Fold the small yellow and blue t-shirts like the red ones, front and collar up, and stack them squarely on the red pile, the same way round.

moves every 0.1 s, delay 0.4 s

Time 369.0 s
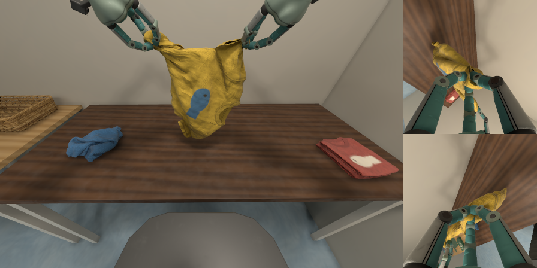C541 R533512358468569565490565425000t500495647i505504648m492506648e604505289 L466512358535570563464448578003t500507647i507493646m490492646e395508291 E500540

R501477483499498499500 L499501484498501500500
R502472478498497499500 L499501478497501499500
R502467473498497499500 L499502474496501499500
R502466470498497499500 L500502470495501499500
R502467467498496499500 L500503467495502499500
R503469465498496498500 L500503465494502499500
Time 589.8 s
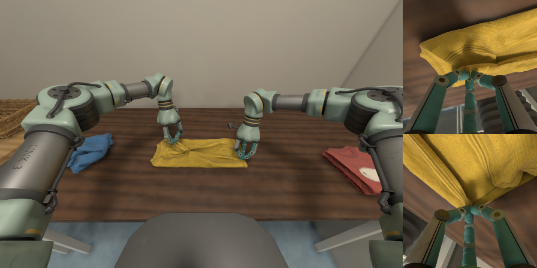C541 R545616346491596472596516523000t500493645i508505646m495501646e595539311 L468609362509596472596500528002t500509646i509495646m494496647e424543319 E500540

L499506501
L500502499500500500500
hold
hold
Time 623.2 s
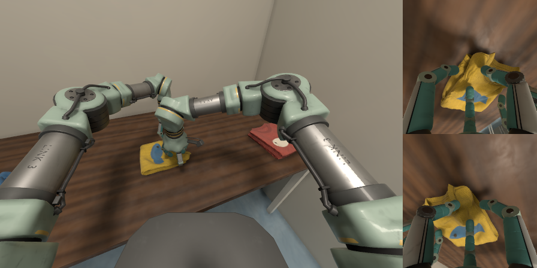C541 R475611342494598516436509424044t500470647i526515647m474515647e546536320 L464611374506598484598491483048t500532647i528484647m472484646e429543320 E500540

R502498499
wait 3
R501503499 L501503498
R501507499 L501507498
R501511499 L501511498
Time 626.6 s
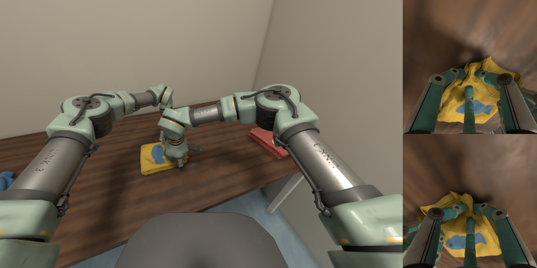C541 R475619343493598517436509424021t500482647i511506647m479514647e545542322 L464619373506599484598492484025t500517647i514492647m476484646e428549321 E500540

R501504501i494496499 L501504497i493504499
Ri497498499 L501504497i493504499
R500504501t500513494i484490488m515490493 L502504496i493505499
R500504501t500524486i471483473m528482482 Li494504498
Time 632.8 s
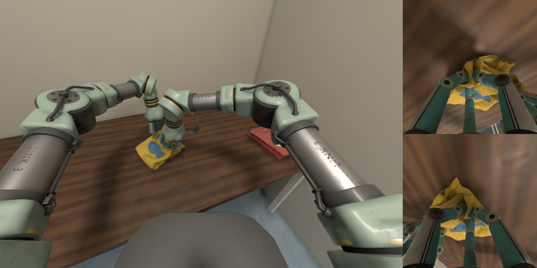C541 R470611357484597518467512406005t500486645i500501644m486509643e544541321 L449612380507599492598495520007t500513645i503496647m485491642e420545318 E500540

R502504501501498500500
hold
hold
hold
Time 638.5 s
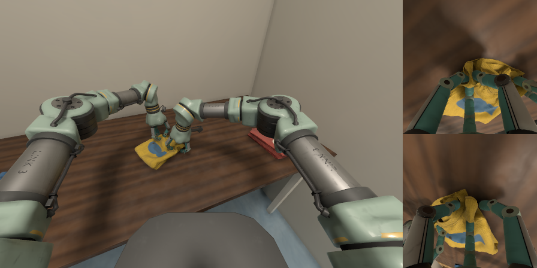C541 R471619363474595518488516402039t500472646i523514646m476514646e549549322 L448618380506600494596496528007t500513645i503496647m486491642e419548318 E500540

R500500499t500504500i497498501
R500501500t500505500i496498500m505497500
R500501500t500505500i496498500m505497499
R500501500t500505500i495498500m506497499
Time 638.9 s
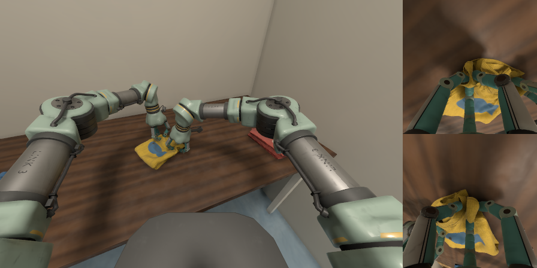C541 R471619364474595518488516402031t500476646i519511646m479512647e549550322 L448618380506600494596496528007t500513645i503496647m486491642e419548318 E500540

Rt500505500i496497500m506497499
R501502500t500506500i495497500m501499500
R501502501t500506499i495497499
Rt500507499i494496499
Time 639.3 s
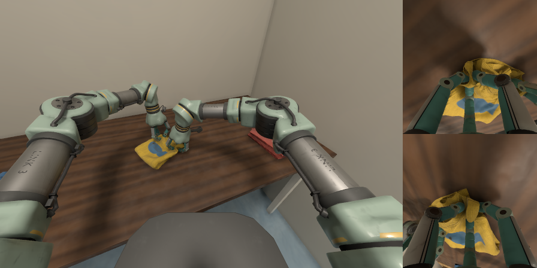C541 R471619364474595518488516402023t500481647i516509647m482511647e549550322 L448618380506600494596496528007t500513645i503496647m486491642e419548318 E500540

R500503500t500505499i494496499m501499499
R500503500t500501499i494496499
Ri494496499
R500504500t500509496i491494494m509494496
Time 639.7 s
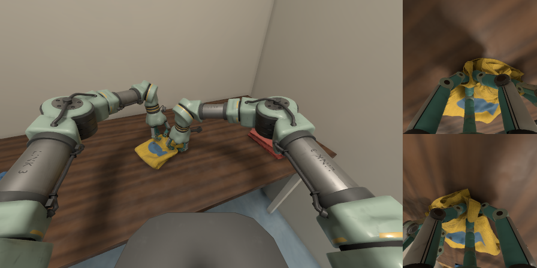C541 R470619364473595519488516402017t500486647i512507647m482511647e548550322 L448618381506600494596496528007t500513645i503496647m486491642e419548319 E500540

Rt500522489i477486482m524486486
R500503500t500531480i467480467m535479473
Rt500531478i466478464m533480472
hold
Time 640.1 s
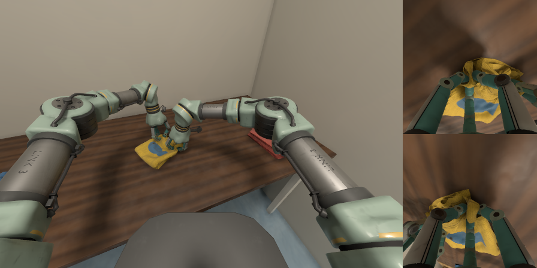C541 R470620364473595519488516402014t500486647i508505648m482511647e548550323 L448618381506600494596496528007t500513645i503496647m486491642e419548319 E500540

Ri467478465m530481473
hold
hold
hold
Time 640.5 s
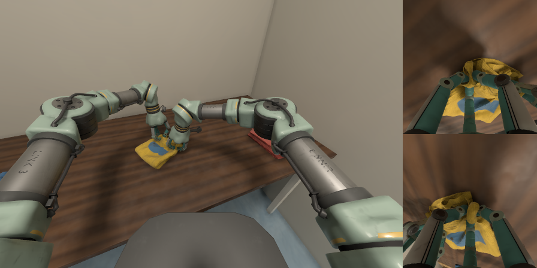C541 R470620365473595519488516402005t500490646i505506646m489508644e548551322 L448618381506600494596496528007t500513645i503496647m486491642e419548319 E500540

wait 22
R501497498
R502493498
R502489498
R503486498
R503484497
R503485497
R502489498
hold
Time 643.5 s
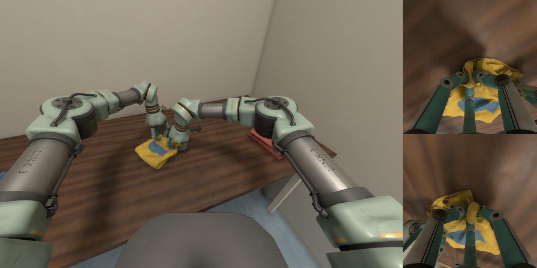C541 R470618364474595519488516402005t500490646i505506646m490508644e548549322 L448618380506600494596496528007t500513645i503496647m486491642e419548318 E500540

hold
hold
hold
hold
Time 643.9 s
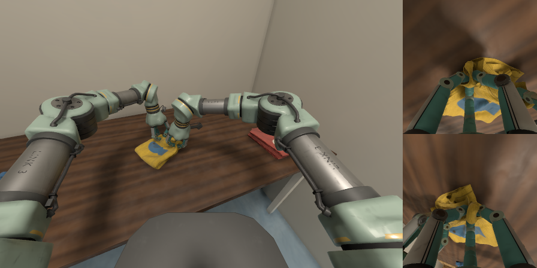C541 R471614364474595519488516402005t500490646i505506646m490508644e549546322 L448618380506600494596496528007t500513645i503496647m486491642e419548318 E500540

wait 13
R501499499
R503501502499500499500
R504504504498500497500
R506506506497500495500
R506506506496500494500
R506506506496500495500
R506506506496500495500
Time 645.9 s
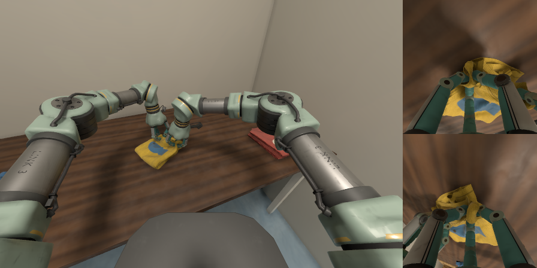C541 R471614364474595518488516402005t500490646i505506646m490508644e549546322 L448618380506600494596496528007t500513645i503496647m486491642e419548318 E500540

hold
hold
hold
hold
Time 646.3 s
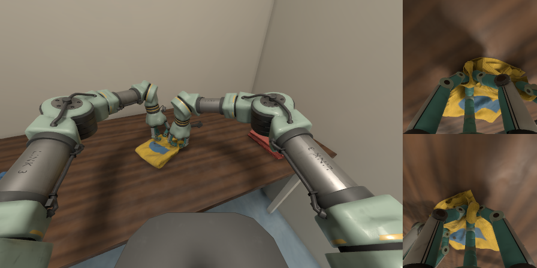C541 R473617367480597514489512401005t500490646i505506646m490508644e543548321 L448618380506600494596496528007t500513645i503496647m486491642e419548318 E500540

hold
R501498499t500528480i468479467m529482475
Rt500514489i482487482m517489487
R501497499t500491498i507501497m495501499
R502497498t500478501i522510501m483508503
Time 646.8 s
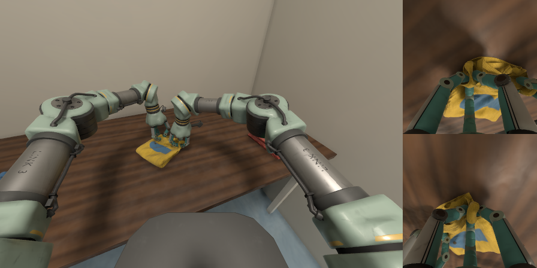C541 R474618368483598512489510401005t500490646i505506646m490508644e542548321 L448618380506600494596496528007t500513645i503496647m486491642e419548318 E500540

R502497498t500477502i524512502m480510504
R502496498t500483502i520510503m484509504
R502495498t500495501i508504501m493504501
R502493498i501501500m499501500
R503491498t500502500
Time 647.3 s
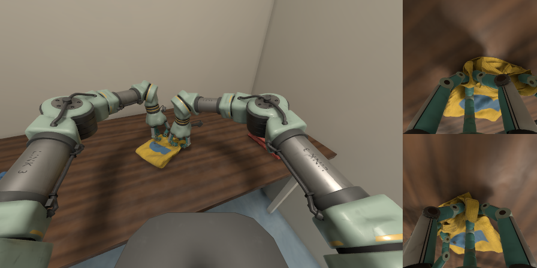C541 R474617368483598512489510401038t500471646i522513646m477513645e542548321 L448618380506600494596496528007t500513645i503496647m486491642e419548318 E500540

R503489498500499499500
R503486498500493498500
R502485499499487495500
R502485500499482494500
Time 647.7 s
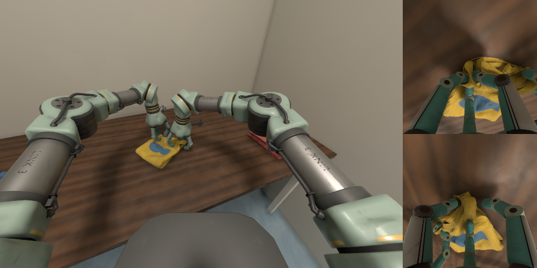C541 R474616367483598512489510401052t500466647i529517646m471517646e543546321 L448618380506600494596496528007t500513645i503496647m486491642e419548318 E500540

R502487501499480493500
R503490501499479494500
R504493501499479494500
R504496500499479494500
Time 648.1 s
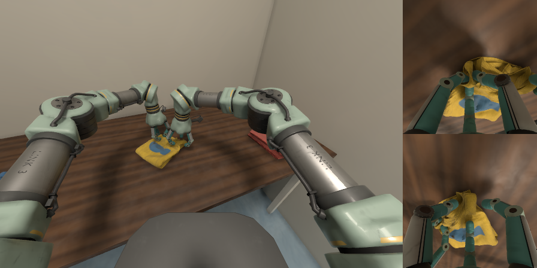C541 R475612367485598510499510401051t500467647i529517646m471517646e542544321 L448618380506600494596496528007t500513645i503496647m486491642e419548318 E500540

R504498500499478494500
R503499500498478495500
R504501501498478495500
R504502501498479495500
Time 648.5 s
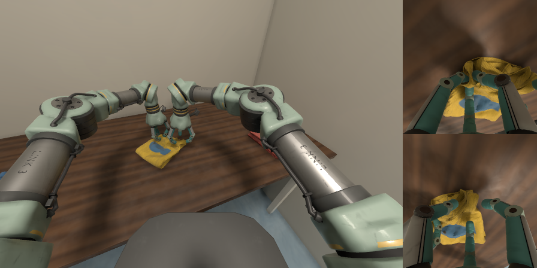C541 R476609368492600505527507404051t500467647i529517646m471517646e535542319 L448618380506600494596496528007t500513645i503496647m486491642e419548318 E500540

R504503500499480495500
R503502500499486497500
hold
hold
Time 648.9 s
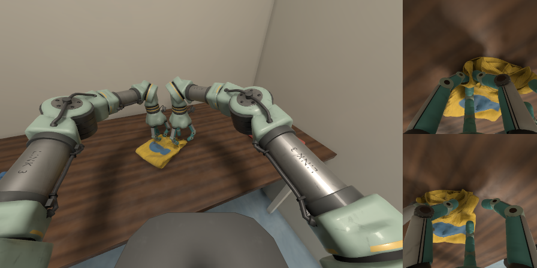C541 R477610369497600501552502414051t500467647i529517646m471517646e528543318 L448618380506600494596496528007t500513645i503496647m486491642e419548318 E500540

hold
hold
hold
hold
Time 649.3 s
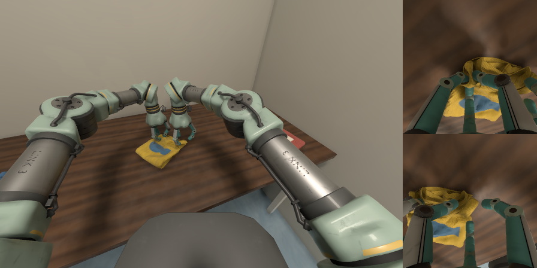C541 R477610369500600500562500421051t500467647i529517646m471517646e525545317 L448618380506600494596496528007t500513645i503496647m486491642e419548318 E500540

R502499497
R502499496
hold
hold
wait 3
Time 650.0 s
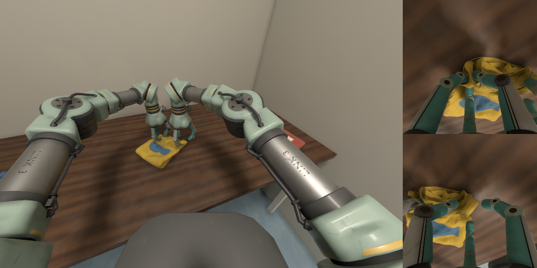C541 R477611369500600500562500421051t500467647i529517646m471517646e526544317 L448618380506600494596496528007t500513645i503496647m486491642e419548318 E500540

R504500499t500491500i507504500m493504500
R505502500t500487500i511506500m489506500
R506503501
R507504502
R507504502
R506504502
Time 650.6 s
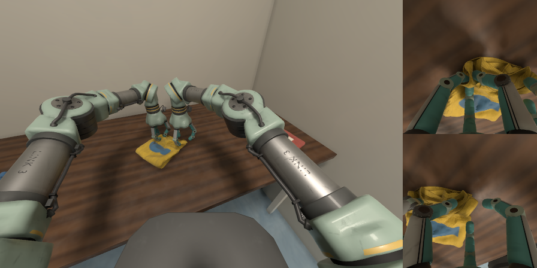C541 R478611369500600500562500421064t500459647i534520646m466520647e526545317 L448618380506600494596496528007t500513645i503496647m486491642e419548318 E500540

R506504501
R505504501
R505505500
R504505500
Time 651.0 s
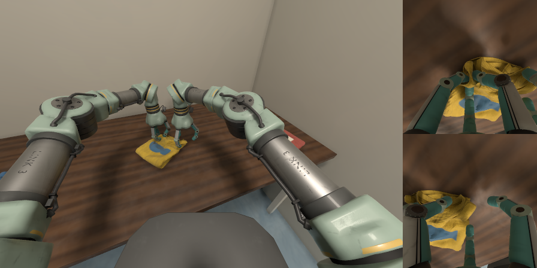C541 R480613371500600500562500421076t500454647i540523646m460523646e527546318 L448618380506600494596496528007t500513645i503496647m486491642e419548318 E500540

R503506499
R502506499
hold
hold
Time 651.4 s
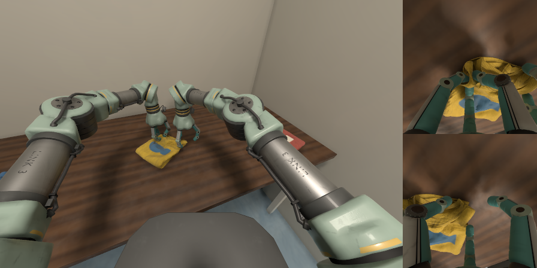C541 R481615372500600500562500421076t500454647i540523646m460523646e527547318 L448618380506600494596496528007t500513645i503496647m486491642e419548318 E500540

R502499497
hold
hold
hold
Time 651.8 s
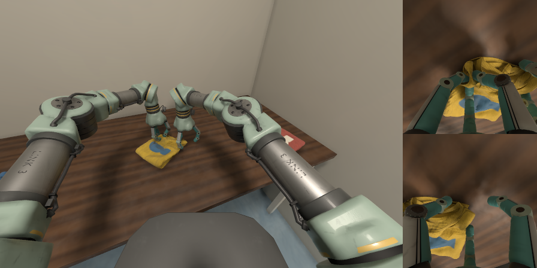C541 R481617372500600500562500421076t500454647i540523646m460523646e526549318 L448618380506600494596496528007t500513645i503496647m486491642e419548318 E500540

R502502498
R502505497
R502508497
R502508497
R502508498
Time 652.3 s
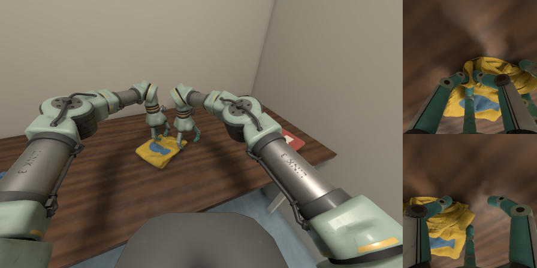C541 R481617372500600500562500421076t500454647i540523646m460523646e527549318 L448618380506600494596496528007t500513645i503496647m486491642e419548318 E500540

R502507498
R502505497
R502502497
hold
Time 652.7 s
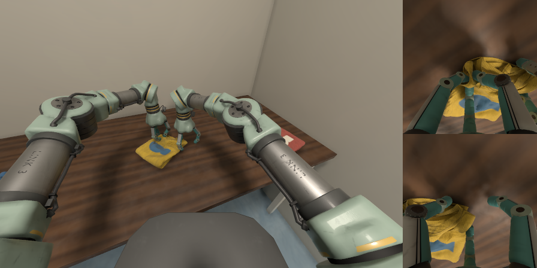C541 R481619372500600500562500421076t500454647i540523646m460523646e527551318 L448618380506600494596496528007t500513645i503496647m486491642e419548318 E500540

Ri500501501
hold
Rm500501501
Rt500505500i496498501m504498501
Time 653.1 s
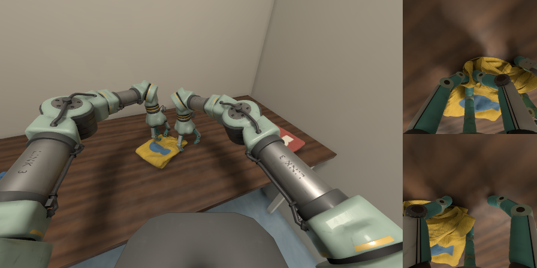C541 R481621372500600500562500421076t500454647i540522646m460522646e527551318 L448618380506600494596496528007t500513645i503496647m486491642e419548318 E500540

R500502497
Rt500505500i495498500m505498500
R499502498t500505500m505498500
R498502498t500505500i495498500m505498500
R498502498t500505500i495498500
R498502498t500505500m504497500
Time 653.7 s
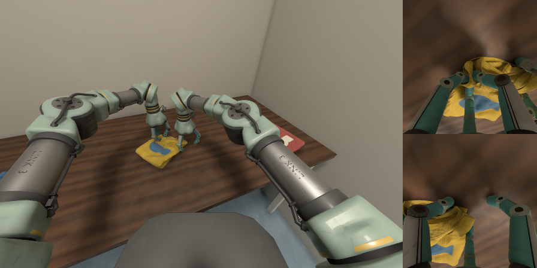C541 R481620372500600500562500421071t500459647i539521647m462522647e526551318 L448618381506600494596496528007t500513645i503496647m486491642e419548319 E500540

R498502498t500505500i496498500m504496500
Rt500505500i496497500m504496500
R498502497t500505500i496497500m504496500
R498502497t500505500i496497500m504496500
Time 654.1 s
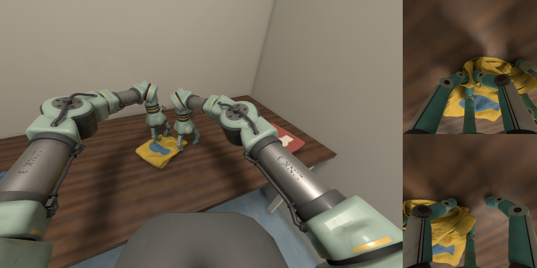C541 R480621372500600500561500421063t500465647i536521647m465521647e525552318 L448618381506600494596496528007t500513645i503496647m486491642e419548319 E500540

R498502498t500505500i495498500m504496500
R498502498t500505500i495498500m504497500
R498502498t500505500m504497500
R498502497t500505500i496497500m504497500
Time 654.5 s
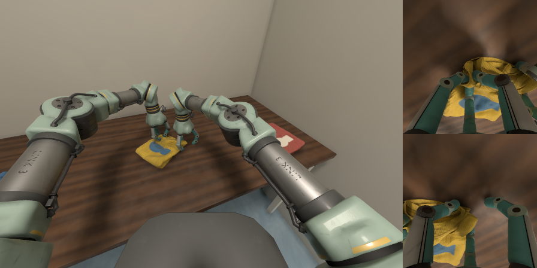C541 R480621372500600500562500421054t500471647i534519647m469519647e524552318 L448618381506600494596496528007t500513645i503496647m486491642e419548319 E500540

R498502497t500505500i496497500m504497500
R498502497t500505500i496497500m504497500
R498502497t500505500i496497500m504497500
R498502496t500505500i496497500m504497500
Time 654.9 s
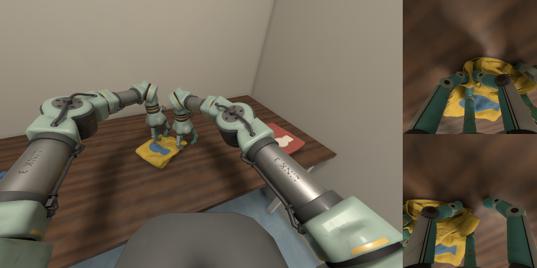C541 R479621372500600500562500421045t500477647i531519647m473516647e523552317 L448618381506600494596496528007t500513645i503496647m486491642e419548319 E500540

R498502496t500505500i496497500m504497500
R498502496t500505500i496497500m504497500
R498502496t500505500i496497500m504497500
Rt500505500i496498500m504497500
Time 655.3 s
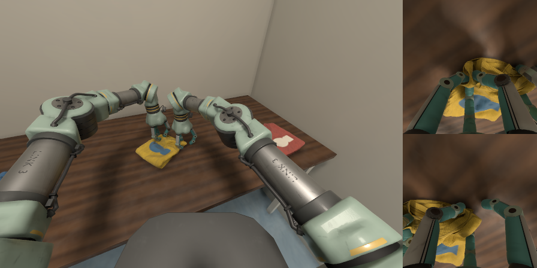C541 R478621372500600500561500421034t500483647i527516647m478514647e521553317 L448618380506600494596496528007t500513645i503496647m486491642e419548319 E500540

R499502495t500505500i496498500m504497500
R499502495t500505500i496498500m504497500
R499502495t500505500i496498500m504497500
R499502495t500505500i496498500m504497500
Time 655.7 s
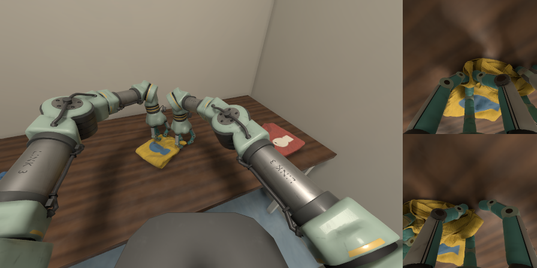C541 R477621372500600500562500421024t500489647i523513647m482511647e520553316 L448618380506600494596496528007t500513645i503496647m486491642e419548318 E500540

R498502496t500505500i496497500m504497500
Rt500506500i496497500m504496500
Ri496497500m504495500
Rt500502499i495498500m500497499
